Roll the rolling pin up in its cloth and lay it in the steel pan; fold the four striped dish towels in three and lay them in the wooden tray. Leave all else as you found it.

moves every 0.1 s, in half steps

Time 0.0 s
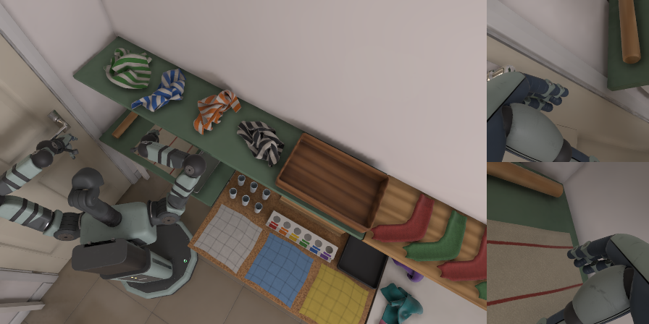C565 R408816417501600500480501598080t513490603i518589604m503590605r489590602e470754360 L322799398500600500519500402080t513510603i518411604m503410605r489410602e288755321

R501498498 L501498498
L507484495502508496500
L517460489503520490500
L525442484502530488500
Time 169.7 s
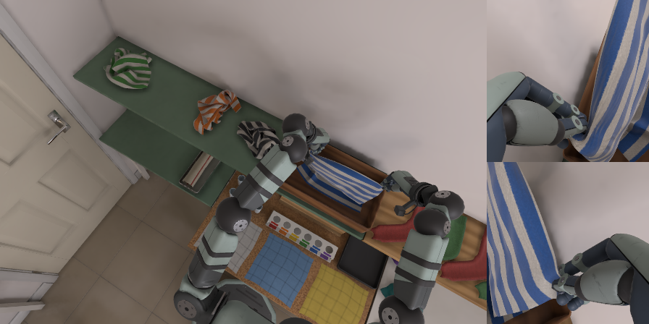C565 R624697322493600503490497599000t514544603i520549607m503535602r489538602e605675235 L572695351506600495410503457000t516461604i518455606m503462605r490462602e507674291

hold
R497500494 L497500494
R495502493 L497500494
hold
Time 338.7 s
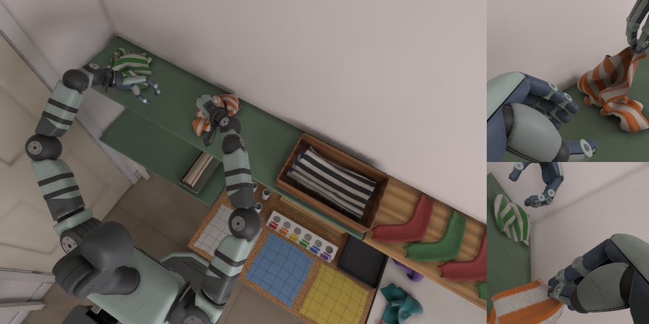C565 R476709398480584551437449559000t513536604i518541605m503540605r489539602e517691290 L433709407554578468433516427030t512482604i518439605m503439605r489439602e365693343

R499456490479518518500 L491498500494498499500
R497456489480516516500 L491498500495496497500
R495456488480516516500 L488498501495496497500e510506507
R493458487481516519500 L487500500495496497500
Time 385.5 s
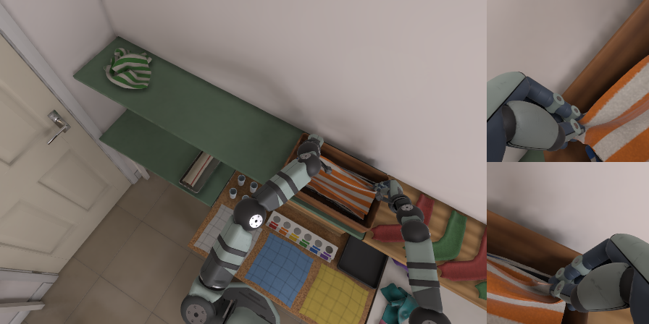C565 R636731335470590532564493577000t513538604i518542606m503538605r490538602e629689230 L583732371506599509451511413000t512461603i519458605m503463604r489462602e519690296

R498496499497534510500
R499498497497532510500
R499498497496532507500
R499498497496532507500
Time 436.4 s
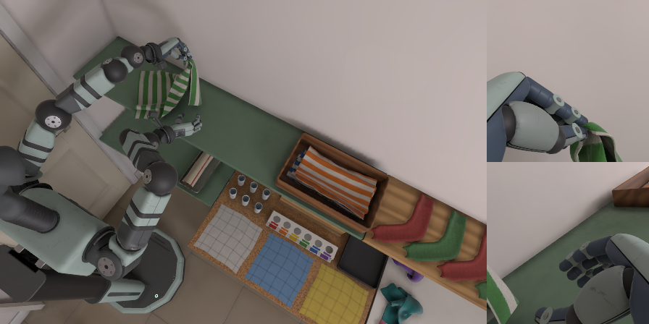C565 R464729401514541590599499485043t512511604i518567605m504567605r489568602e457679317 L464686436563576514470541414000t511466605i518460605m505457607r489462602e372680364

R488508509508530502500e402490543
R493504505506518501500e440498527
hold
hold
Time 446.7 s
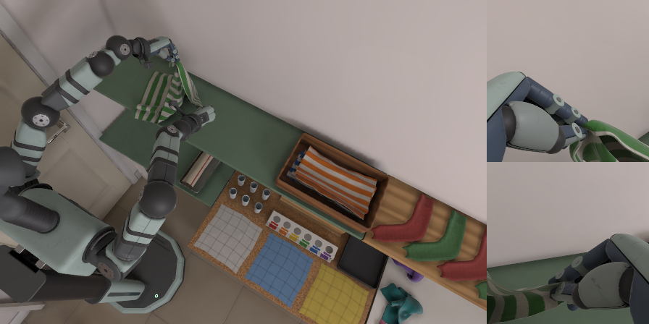C565 R478721406483571569593488535000t510536605i518541605m502541606r490538602e460668298 L454685430545589509452533419000t511466605i518460605m505457607r489462602e367674362

R503464481485474485500 L476496485502506508500
R504464480485474485500 L476494485502504508500
R504464480485474485500 L477494483503504511500
R504464480485474485500 L477494483503506511500
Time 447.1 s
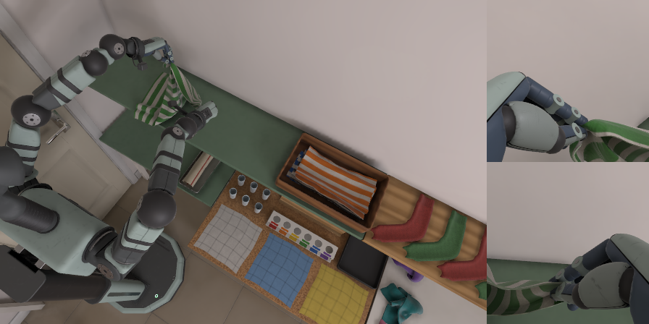C565 R479715402479578558584484551000t510536605i518541605m502541606r490538602e461666292 L450684428540591510447532421000t511466604i518460605m505457607r489462602e363671360

R503464481485474485500 L479494484501506510500
R503464481485474485500 L476496485501504510500
R502464483485474485500 L476496485502504508500
R501462482488474484500 L477494483502506508500
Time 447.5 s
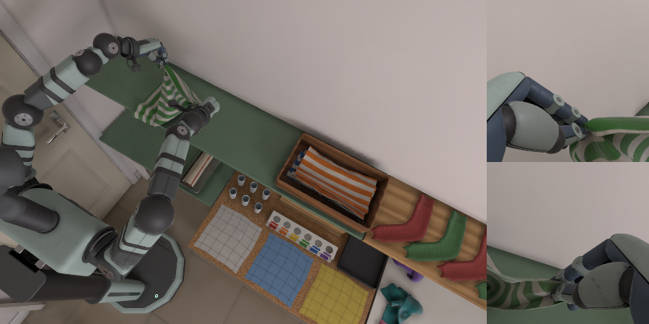C565 R480707398478587543569483570000t510537605i518541605m502541606r490538602e461664288 L445683425534594510442529424000t511466604i518460605m505457607r489462602e360668358

R501464482488476484500 L477492483502506508500
R499462481491480484500 L480494482504504509500
R495458484492482482500 L481494481504502509500
R492458485493484483500 L483496477502502508500
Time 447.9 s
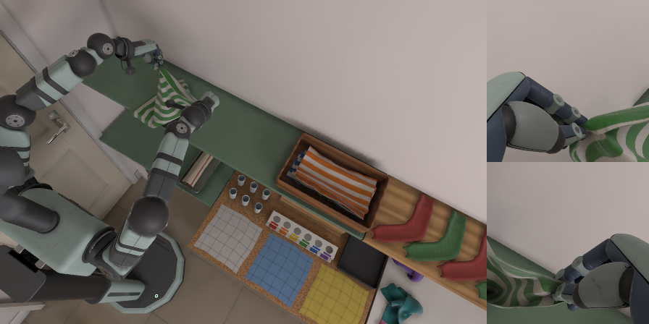C565 R481699394483592534555480581000t510537605i518541605m502541606r490538602e458662286 L442682421528595511438527426000t511466604i518460605m505457607r489462602e358665355

R491458486494486481500 L482494479503502506500
R491458486496486482500 L482496479503502506500
R492458485496484482500 L484494480503502506500
R492458485493484483500 L484494480503502506500
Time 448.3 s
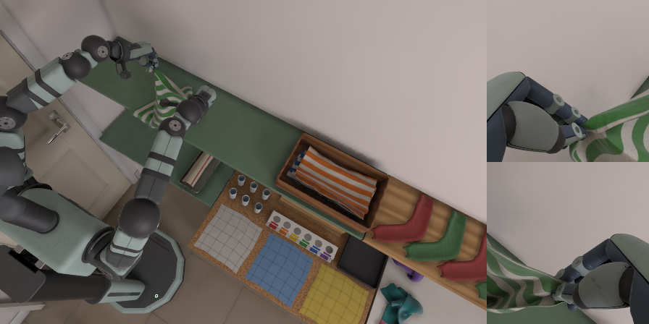C565 R480691391492595529543477587000t510537605i518541605m502541606r490538602e454660285 L439681417523596513436526428000t511466604i518460605m505457607r489462602e355662352

R494458486494486481500 L484496480505502507500
R494460486494486481500 L484496480505502507500
R492460485494484481500 L482494479503502506500
R491458484495484484500 L483494477503502506500
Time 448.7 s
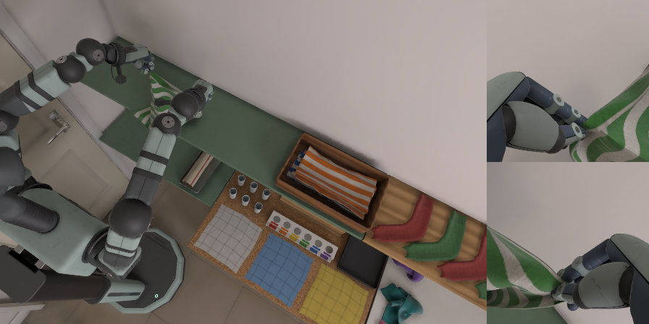C565 R479682388501597525530476592000t510537605i518541605m502541606r490538602e450658285 L435680414519597516433525430000t511466604i518460605m505457607r489462602e353659348

R492460485495486484500 L484496480503502506500
R496476491497492489500t507532483 L489496487
R497490496
hold
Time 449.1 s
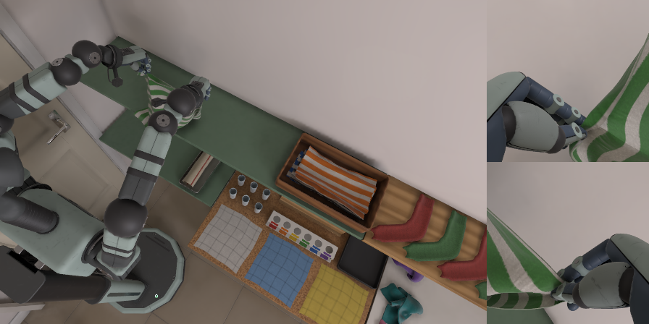C565 R479678387506597523524476594000t510537605i518541605m502541606r490538602e448657285 L434680411517597517432524430000t511466604i518460605m505457607r489462602e351658346

R498500499m502487493
hold
hold
L498496495
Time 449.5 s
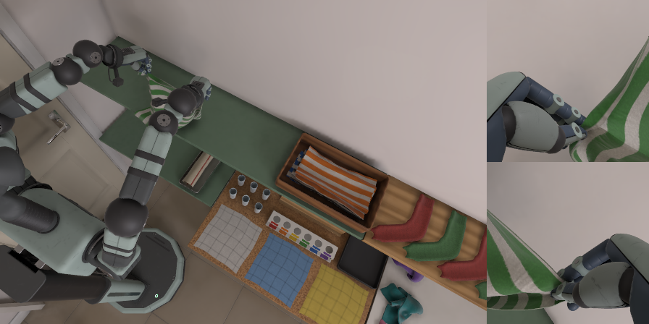C565 R479678387506597523524476594000t510537605i518541605m503542607r490538602e448657285 L434680412517597517432524430000t511466604i518460605m505457607r489462602e351658346

R495498497 L498496495
L500498496
R496498498
hold
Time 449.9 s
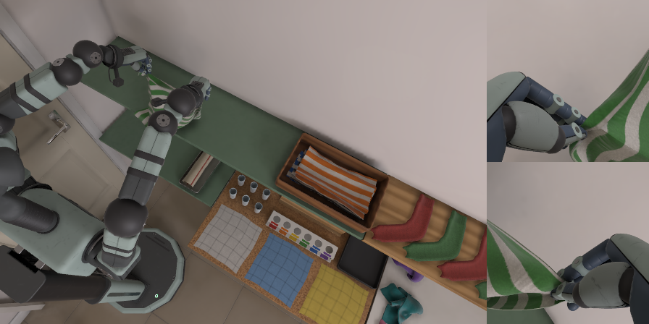C565 R479678387506597523524476594000t510537605i518541605m503542607r490538602e448657285 L434680411517597517432524430000t511466604i518460605m505457607r489462602e352658346

R496498498
hold
hold
L494498499500498500500t505475488i497515493m499511494
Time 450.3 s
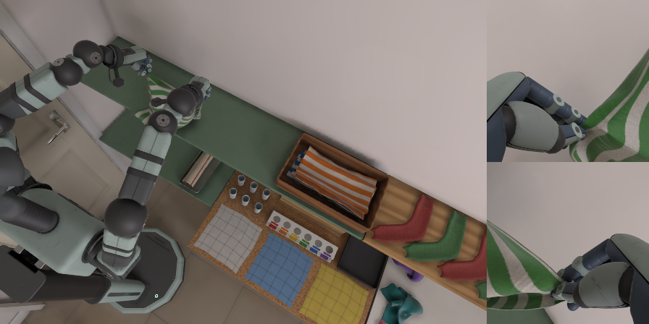C565 R479678387506597523524476594000t510537605i518541605m503542607r490538602e448657285 L434680411517597517432524430000t511466604i518460605m505457607r489462602e352658346

L490498501500496500500t504481492i498511495m499509495
L490498501500494500500t503485494i498509496m499508496
L489498503500494500500t503488496i499507497m500507497
L489500503500494500500t504490497i500507498m501506497
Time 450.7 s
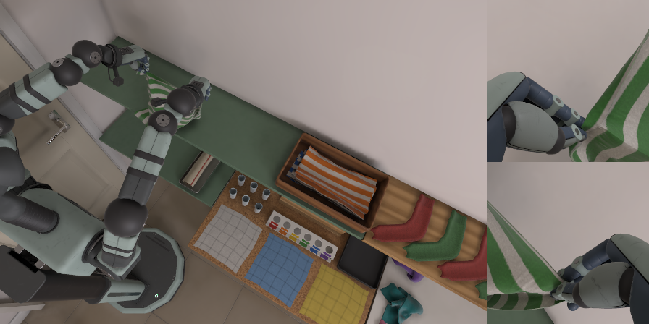C565 R479678387506597523524476594000t510537605i518541605m503542607r490538602e448657285 L433680412516597518435524428000t510467605i517460605m502457607r489462602e352658345

L487500502501494498500t504491497i500505498
L487498502501494498500t503492498m501505497
L487498502500494500500t503493498i500505498
L489500503500494500500i499505498
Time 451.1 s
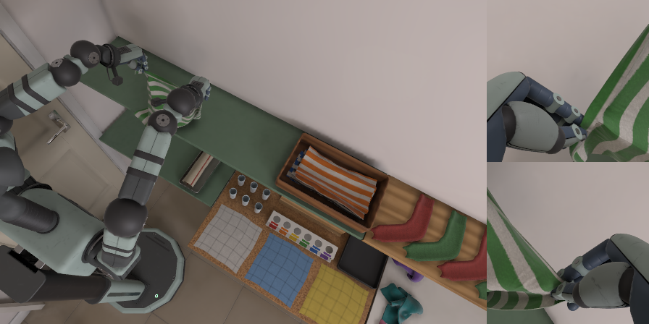C565 R479678387506597523524476594000t510537605i518541605m503542607r490538602e448657285 L431680413516597518438524425000t510466605i519459605m503457607r489462602e351658344

L489500503500494500500t503494499m500505498
L489498503500494500500i499504499
L487498502502494501500t503495499
L487498502502494501500
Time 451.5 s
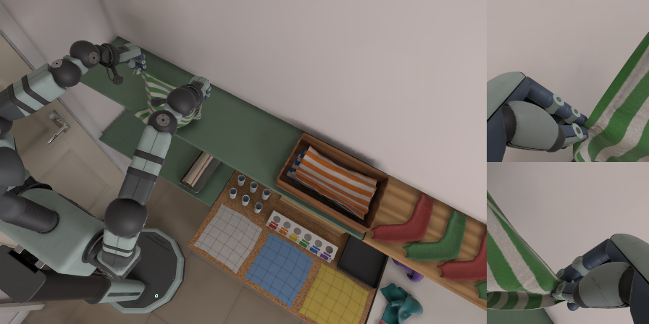C565 R479678387506597523524476594000t510537605i518541605m503542607r490538602e448657285 L429680414514597520442524423000t511467605i519458606m503457607r489462602e351657344

L487500502500494500500t502494498i499505498
L487498502500494500500
L486498504500494500500
L488498505
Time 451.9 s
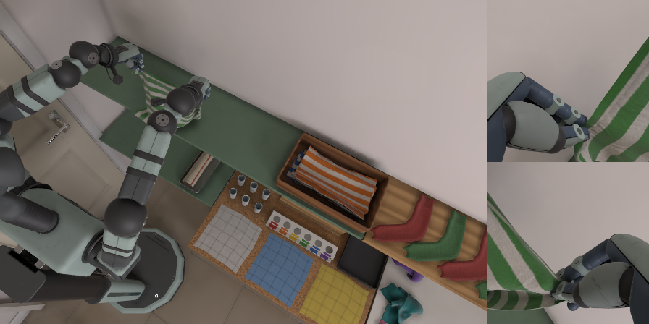C565 R478678387506597523524476594000t510537605i518541605m503542607r490538602e448657285 L428680415514597520445524420000t512468605i519458605m503459606r489462602e351657343

L491500504500496500500
L493500501500498500500
hold
hold
L493498501
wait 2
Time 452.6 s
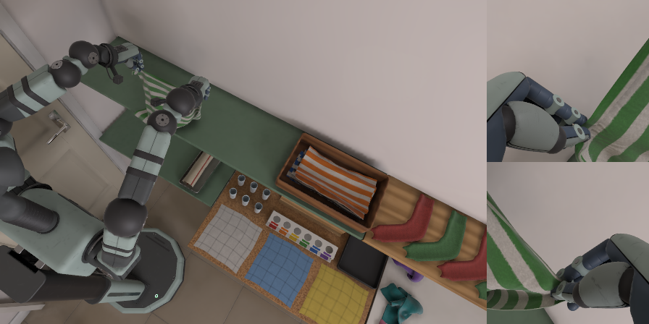C565 R478678387506597523524476594000t510537605i518541605m503542607r490538602e448657285 L428680415513597520445524420000t513469605i518458605m503459606r489462602e352657343

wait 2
Lt500493498
L492498502
hold
L489500503
L489500503
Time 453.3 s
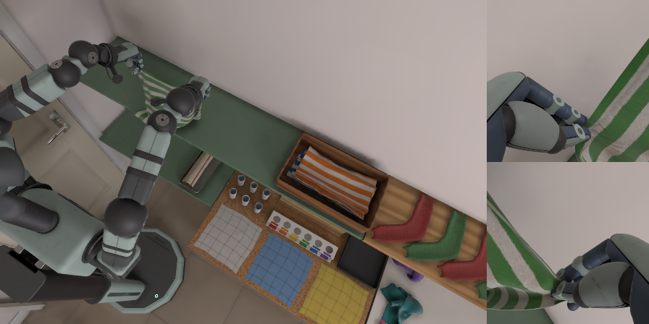C565 R478678387506597523524476594000t510537605i518541605m503542607r490538602e448657285 L427680415513597520445524420000t513469606i518458605m503460606r489462602e351657343

L489498503t500494498
L489498503
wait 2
L492498502
hold
Lt499491498
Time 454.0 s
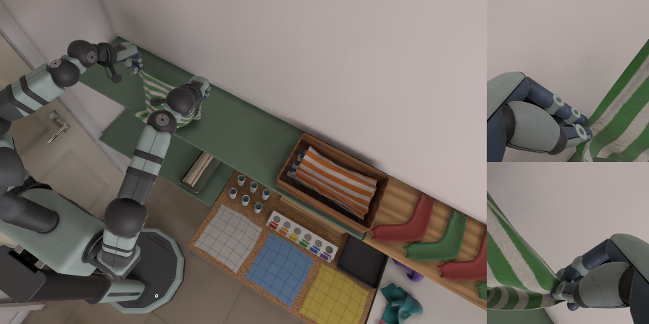C565 R478678387506597523524476594000t510538605i518541605m503542607r490538602e447657285 L427680415513597520445524420000t514470606i518458605m503461605r489462602e351657343

L499500497t499483495i498509496m501503498
L508500493t501473489i497515493m501506496
L512500491t503465482i497521490m501509495
L512498491
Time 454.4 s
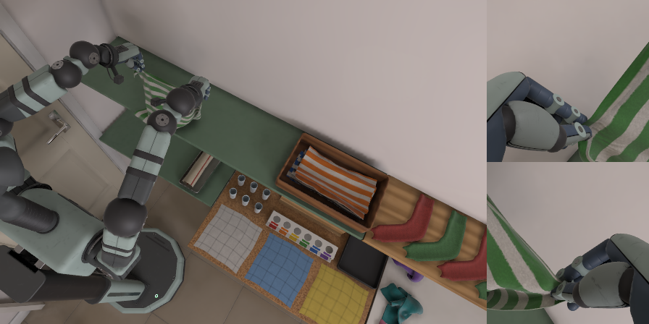C565 R479678387506597523524476594000t510538605i518541605m503542607r490538602e448657285 L428680415513597520446524420000t515468606i519457606m504463604r489462602e352657342

L506498492
hold
hold
L496498498
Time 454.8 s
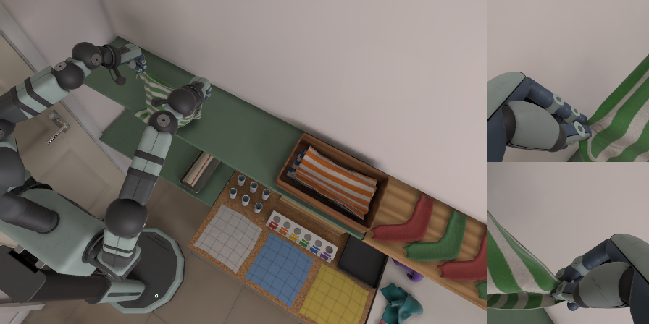C565 R479678386506597523524476594000t510538605i518541605m503542607r490538602e448657285 L430680414513597520446524420000t514468606i518457606m504464604r489462602e353658342

hold
hold
hold
R496496498 L496498498
R490486497501502498500 L490488497501500498500
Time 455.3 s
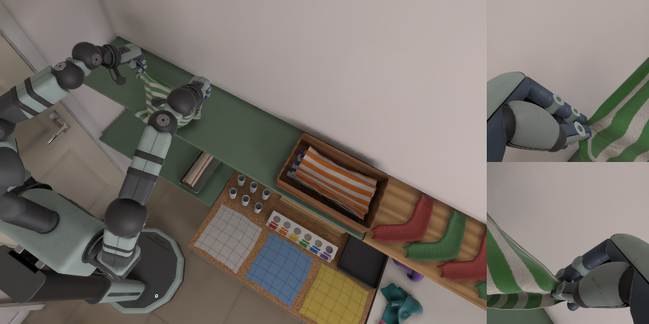C565 R479678387506597523524476594000t510538605i518541605m503542607r490538602e448657285 L430679414513597520445524420000t514468606i518457606m504464604r489462602e353658342

R481474497503504499500 L481476497
R475468496503504499500 L477468497504500497500
R474466497503504499500 L477468497
R477468497503504499500 L480470496503500499500
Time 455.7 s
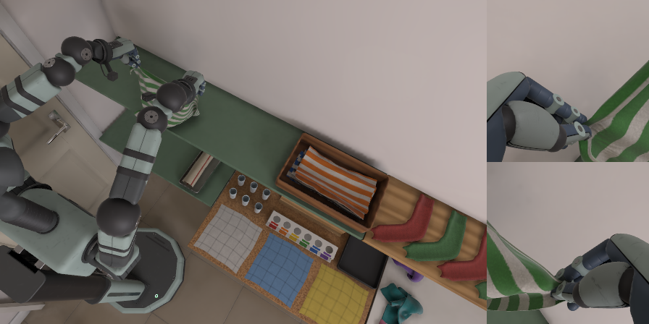C565 R474671386507597525527474593000t510537605i518541605m503542607r490538602e444656285 L426673413515596522446526420000t515468606i518457606m504464604r489462602e351657341

R480468499504506497500 L481470497503500499500
R483470498504506497500 L483470498
R480470496503506499500 L481470497502500496500
R478468495503504499500 L480470496
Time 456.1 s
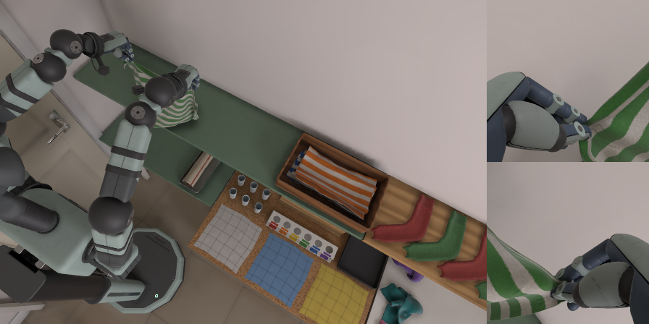C565 R471665386509596527531472591000t510537605i518541605m503542607r490538602e440655285 L423667413516596523446528421000t515468606i518457606m504464604r489462602e350656340

R477468497503504499500 L478470495504500497500
R479468498503506499500 L479468498
R479470498503506499500 L480470496503500499500
R478476495501504498500 L479476493
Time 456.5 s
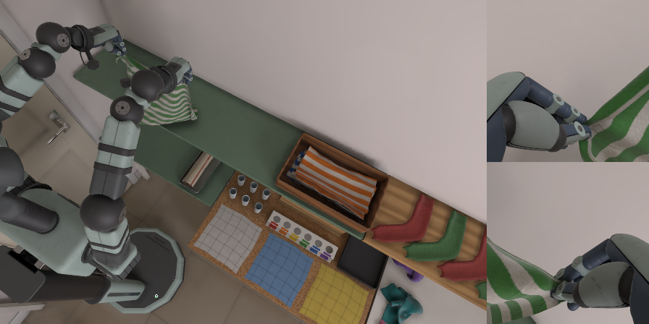C565 R467659386511595528534470589000t510537605i518541605m504542607r490538602e436654287 L419661413517595525446530421000t515468606i518457606m504464604r489462602e348655339

R476482489500504500500 L474482489
R470486484499506502500 L470488484
R466490479497504501500e485498499 L467492482497500501500
R466494479497504501500e492500502 L467494480496500503500e484498505
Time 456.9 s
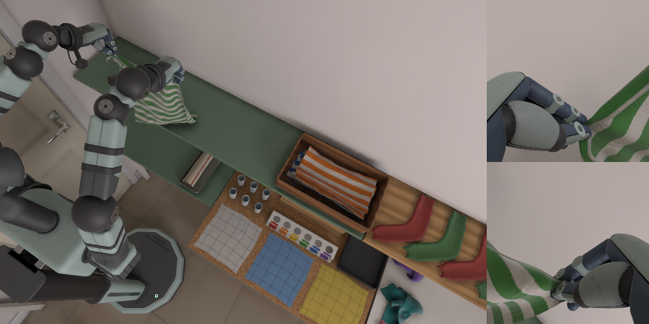C565 R461657383511596527536471589000t510537605i518541605m504542607r490538602e432654286 L413659410516596524446529421000t515468606i518457606m504464604r489462602e344654336

R467494480497504501500e493500505 L467494482496500503500e483500514
R470496484497504501500e491500509 L469496481496500503500e483500514
R470496484497504501500e488500509 L468496483496500503500e485500510
R469496481496504503500e484502512 L468496483496500503500e486500509
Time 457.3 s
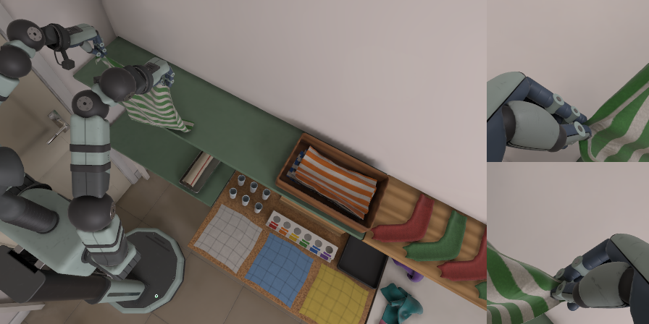C565 R455656380511596525540473588000t511537605i518542605m504542607r490538602e430653286 L406658407515596522446527420000t515468606i518457606m504464604r489462602e340653338

R466494479496504503500e480502512 L467494480496500503500e487500507
R466494479497504501500e479502514 L467494478e489500508
R469494481497504501500e479502514 L470494479496500503500e492500507
R482496488497504501500e484502512 L482496488e497500505
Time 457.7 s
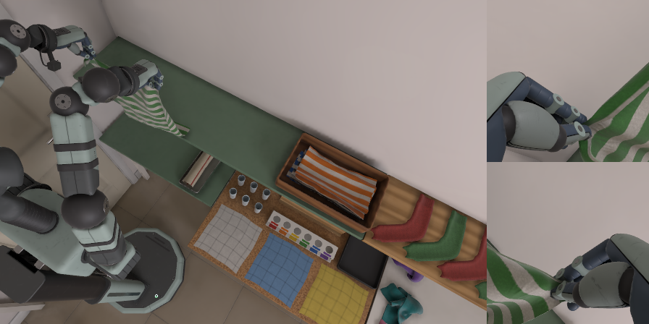C565 R448654377511597522542476587000t511537605i518542605m504541607r490538602e427654288 L400657403514597520445524420000t515468606i518457606m504464604r489462602e336653339

Re494500508 Le501500503
L501500498
R502500496
hold
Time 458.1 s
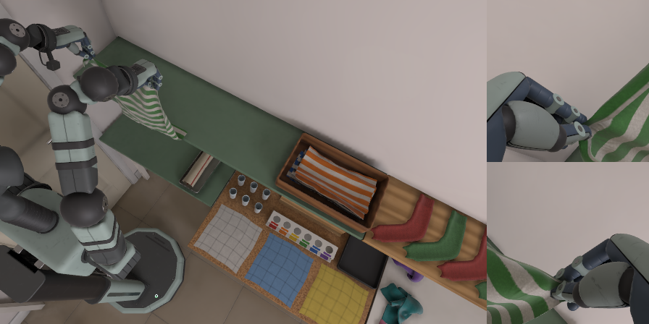C565 R448655377511597521543476587000t511537605i518542605m504541607r490538602e426653289 L400657404513597519445523420000t515468606i518457606m504464604r489462602e336653339

hold
R498498495
R500498496 L499498497
hold
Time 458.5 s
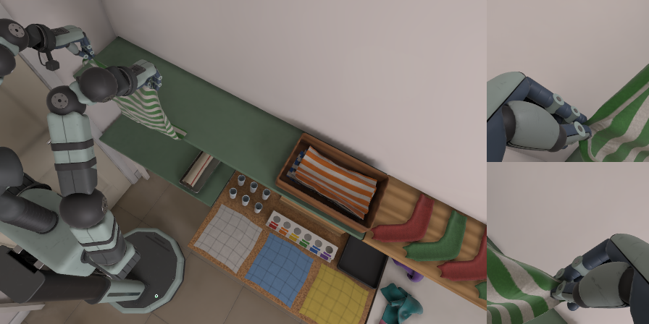C565 R448654376511597522543476587000t511537605i518542605m504541607r490538602e426653288 L400657403513597519445524420000t515468606i518457606m504464604r489462602e337653339

hold
hold
hold
hold
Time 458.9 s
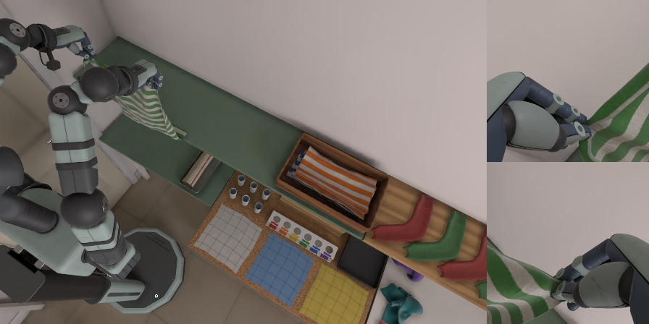C565 R448655376511597521543476587000t511537605i518542605m504541607r490538602e426653288 L400657403513597519445524420000t515468606i518457606m504464604r489462602e337653339

hold
hold
hold
hold
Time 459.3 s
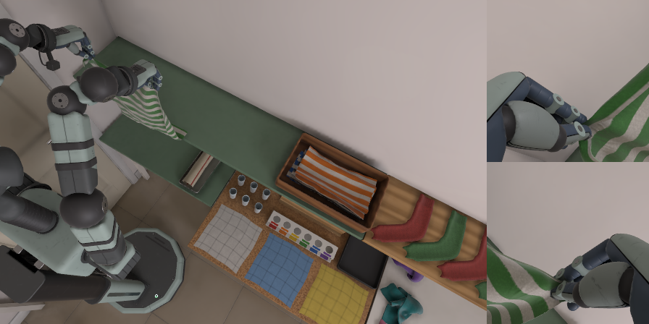C565 R448654376511597522543476587000t511537605i518542605m504541607r490538602e426653288 L400657403513597519445524420000t515468606i518457606m504464604r489462602e337653339

hold
hold
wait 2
B500497500
B499489500
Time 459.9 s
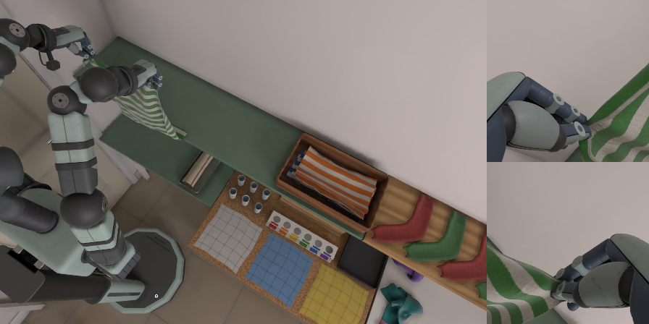C565 R448654376511597521543476587000t511537605i518542605m504541607r490538602e426653288 L400657403514597519445524420000t515468606i518457606m504464604r489462602e337653339

B498478500
L508498489502500501500 B497466500
B496456500
B496448501
